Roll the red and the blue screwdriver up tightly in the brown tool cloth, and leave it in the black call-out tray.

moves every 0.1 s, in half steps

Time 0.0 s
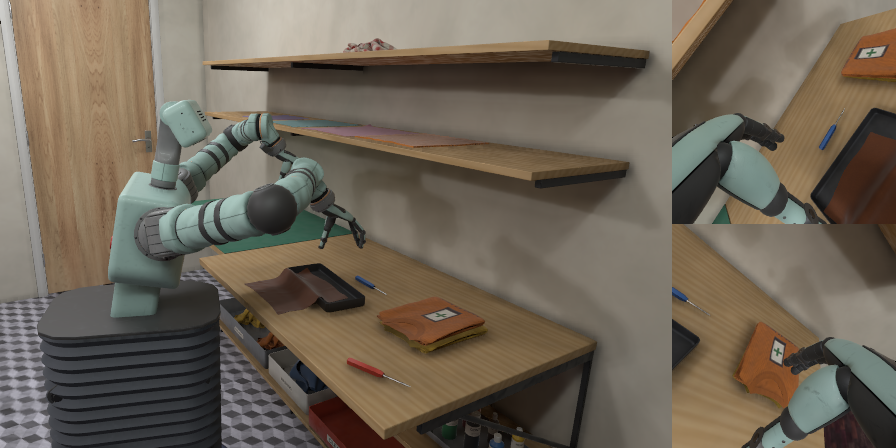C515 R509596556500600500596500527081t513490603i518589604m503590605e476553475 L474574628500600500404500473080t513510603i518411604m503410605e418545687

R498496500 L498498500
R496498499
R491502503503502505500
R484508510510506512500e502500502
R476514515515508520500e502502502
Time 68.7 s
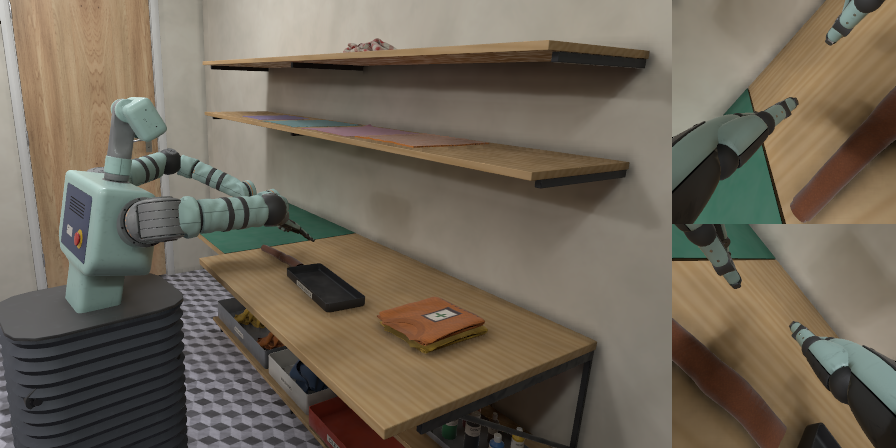C515 R468638679500600500580500560022t546587563i522618585m504626589e460583591 L445638711500600500420500440036t564434576i520390592m503381594e355568701

Lt464578535i497524515m500530514
Lt453564520m500521507
Lm500512503
Lt482519498m500506501
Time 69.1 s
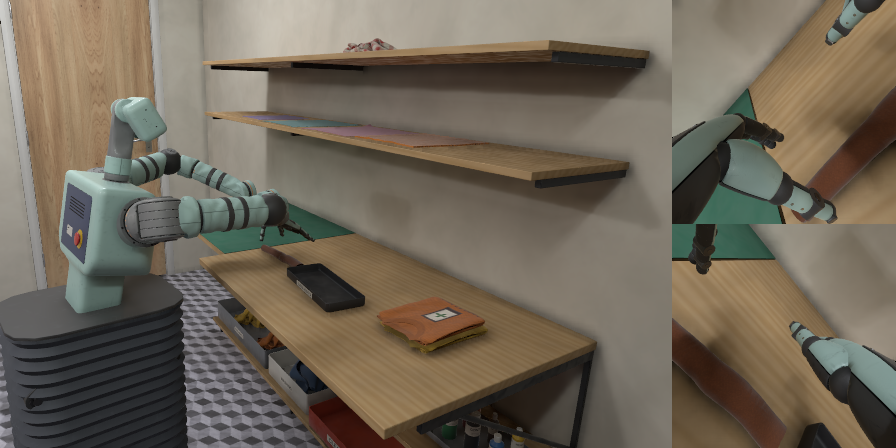C515 R468638679500600500580500560022t546587563i522618585m504626589e460583591 L445638710500600500420500440080t521505605i518410604m503408605e355568701

Lt491508497
Rt503498500i500501498 Lt494504499
Rt516484510i499495505m500498501
Rt518460525i497484513m500485510
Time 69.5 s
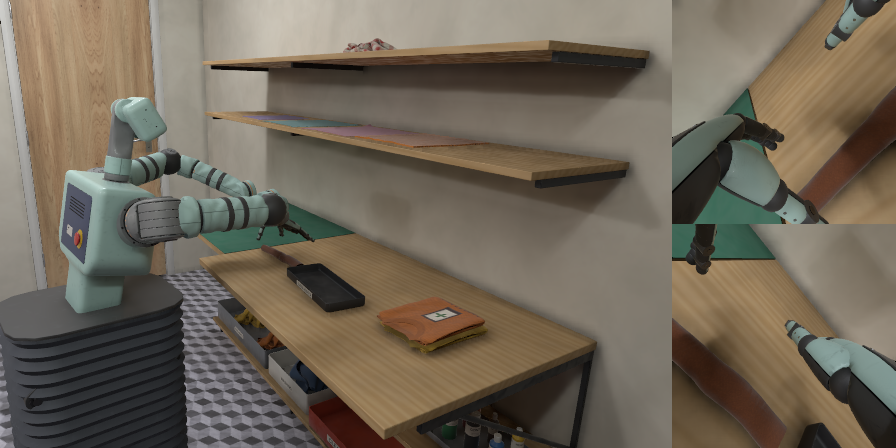C515 R468638679500600500580500560026t555581566i521614588m504624591e460583591 L445638711500600500420500440080t514511603i518411604m503410605e355568701

Rt501435538i497476517m500472514 Lt499500500
Rt465422534i497481512m500469512
Rt454436520i498487507m500480506
Rm500489501
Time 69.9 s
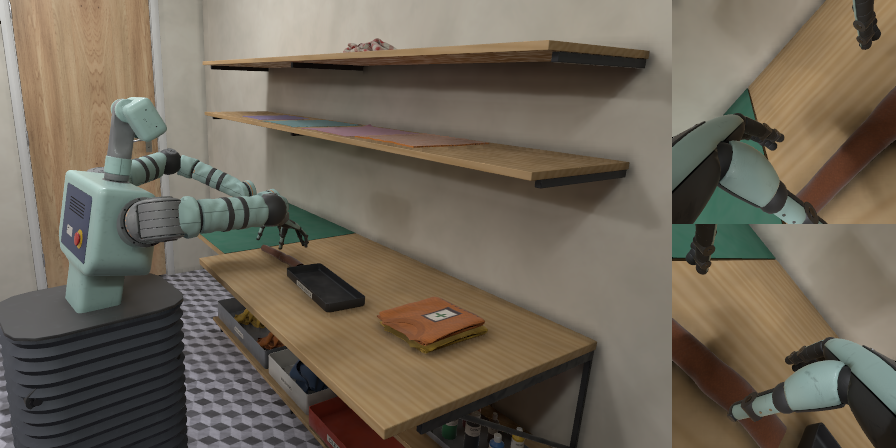C515 R468638679500600500580500560078t528502606i518591604m504593605e460583591 L445638710500600500420500440080t513511603i518411604m503410605e355568701

Rt481481497i500497501m500496500
Rt491492498m500498500
Rt493500500i500497501m500498500 Lt500497501i500501500m500501500
R501508496t495508501i500489501m500493500 L499508494t500492501i500507501m500507500
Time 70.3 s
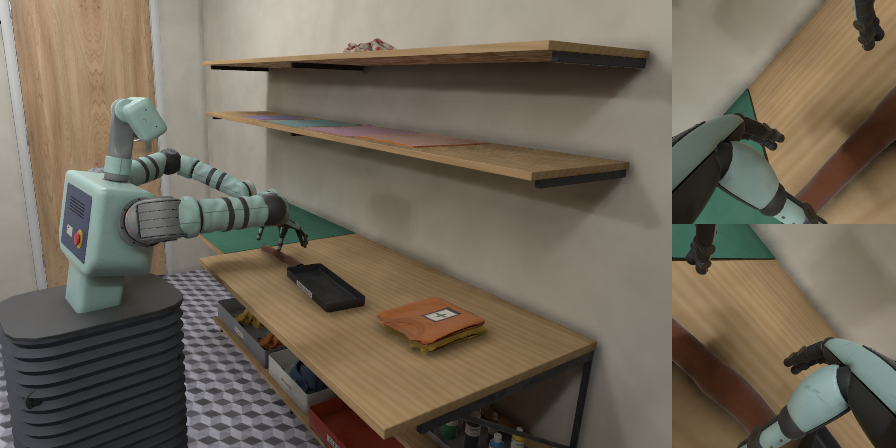C515 R468638679500600500580500560081t514491604i518588605m504589605e460583591 L445639710500600500420500440080t513509604i518412604m504411605e355568701

R503524495t498512501i500486501m500488500 L500524493502498501500t500487501i500512501m500512500
R504536493500498500500t499511500i500494500m500487500 L501536491t500489500i500509501m500512500
R504544493t500503500i500495500m500495500 L502542494500498500500t500496500i500505500m500505500
R501544496t500503500i500498500m500496500 L501542496t500497500i500504500m500505500
